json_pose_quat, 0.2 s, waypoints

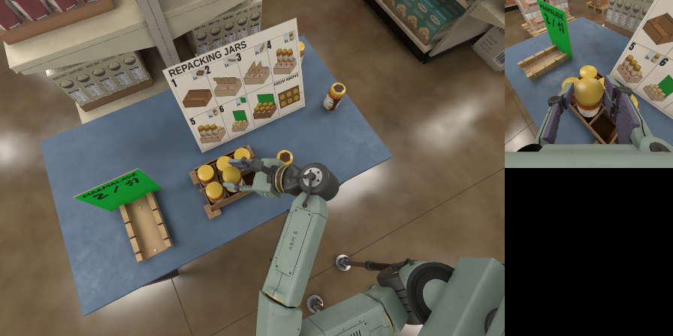R 736 57 168, 76 31 -57, 38 -93 0, 50. Base. Camera 563 184 823, 21 -25 -94, -76 -65 0
{"arm": {"position": [0.736, 0.057, 0.168], "rotation": [0.090, -0.870, -0.171, -0.453], "gripper": 0.050}, "base": [0.000, 0.000, 0.000]}

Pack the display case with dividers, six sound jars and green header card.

{"arm": {"position": [0.736, 0.057, 0.155], "rotation": [0.090, -0.870, -0.170, -0.453], "gripper": 0.040}}
